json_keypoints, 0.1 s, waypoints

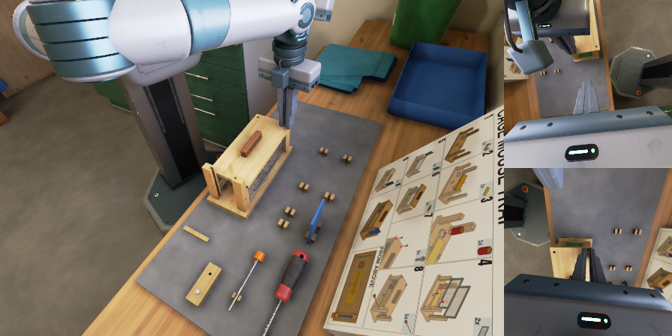R 521 115 921, 0 0 -100, 97 25 0, 8. L 438 215 995, 12 -32 -94, -93 -36 0, 0. Base. Camera 904 -269 1362, -55 38 -75, 63 78 -7
{"right": {"points": [520.8, 115.2, 1041.0, 507.2, 111.8, 921.0, 534.3, 118.6, 921.0]}, "left": {"points": [422.6, 253.0, 1108.0, 428.2, 211.4, 995.1, 446.9, 218.6, 995.2]}, "base": [0.0, 0.0, 0.000]}

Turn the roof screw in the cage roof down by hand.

{"right": {"points": [521.1, 114.9, 1041.0, 504.8, 104.7, 921.1, 537.0, 124.8, 921.0]}, "left": {"points": [423.3, 252.1, 1108.5, 428.2, 211.6, 995.1, 446.9, 218.8, 995.2]}, "base": [0.2, -0.2, 0.000]}
